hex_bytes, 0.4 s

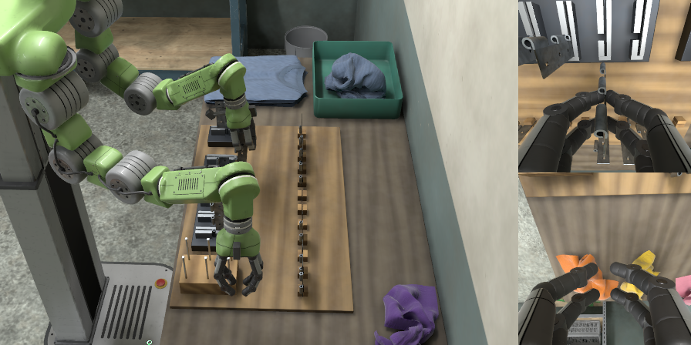R -62 1152 890, -1 97 -26, 100 0 -4, 13, tips 18 -15 146, 18 14 147, -18 15 147, -18 -14 147. L -54 1213 1433, 17 99 -2, 9 0 100, 0, tips 18 6 146, 18 -6 146, -18 -6 146, -18 4 146. Base. Camera 1369, -1 68 74, 100 2 0

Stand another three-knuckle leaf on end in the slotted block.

800800800800800800E4D8008008008008008008008008008008008009D980D8467ED8A17A7FFF800800800800800800800800800800800800800800800
